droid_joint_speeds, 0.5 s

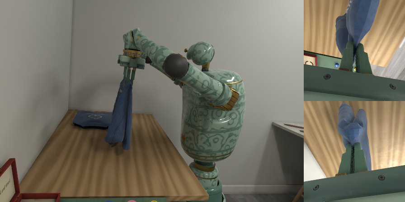R joints 127 21 -89 82 159 -129 20, 499 -91 1180, 4 0 -100, -100 1 -4, 4. L joints 122 22 -82 84 159 -137 27, 496 97 1179, 5 0 -100, -100 1 -5, 7. Torso joints 289. Base. Camera 614 1196 1319, -20 -96 -19, -98 19 11

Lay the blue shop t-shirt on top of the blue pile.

[0.00, 0.00, 0.00, 0.00, 0.00, 0.00, 0.00, 1.00, 0.00, 0.00, 0.00, 0.00, 0.00, 0.00, 0.00, 0.96, 0.000, 0.000, 0.000, 0.000]
